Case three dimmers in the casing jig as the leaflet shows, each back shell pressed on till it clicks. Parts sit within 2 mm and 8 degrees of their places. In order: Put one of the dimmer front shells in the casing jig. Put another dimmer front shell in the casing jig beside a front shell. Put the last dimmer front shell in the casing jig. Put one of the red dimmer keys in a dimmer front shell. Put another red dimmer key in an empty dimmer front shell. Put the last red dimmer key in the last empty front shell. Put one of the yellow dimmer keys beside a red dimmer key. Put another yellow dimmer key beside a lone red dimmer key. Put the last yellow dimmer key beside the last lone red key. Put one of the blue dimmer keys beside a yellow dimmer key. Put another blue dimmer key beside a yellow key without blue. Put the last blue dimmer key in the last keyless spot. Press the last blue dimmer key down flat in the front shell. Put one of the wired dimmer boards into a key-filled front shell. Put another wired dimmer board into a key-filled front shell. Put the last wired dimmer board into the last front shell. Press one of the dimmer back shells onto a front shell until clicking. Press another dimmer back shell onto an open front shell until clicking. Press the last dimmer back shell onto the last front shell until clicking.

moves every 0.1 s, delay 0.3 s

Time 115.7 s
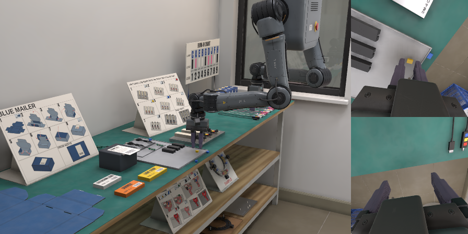C514 R613643862500600500549500587094e676588797 L527661743500600500596500471022e609594710

hold
L500505499
L501510499
L501509499
L500506500500500500487
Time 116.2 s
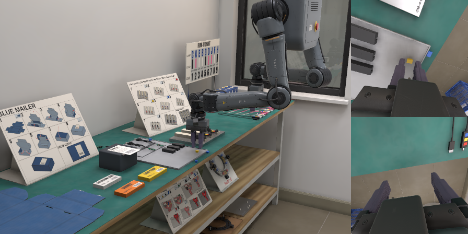C514 R613643862500600500549500587094e676588797 L527661743500600500594500465022e609594710

L500503501
L500502500
hold
hold
L500501500
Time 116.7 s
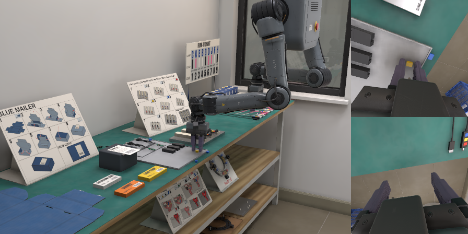C514 R613643862500600500549500587094e676588797 L527665742500600500594500465016e607594708

L500501500500500500496
L500501500500500500504
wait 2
L500496500
L500490501500498500500
L501484506500488500500
L502480514500477500500
L504484525500470500500
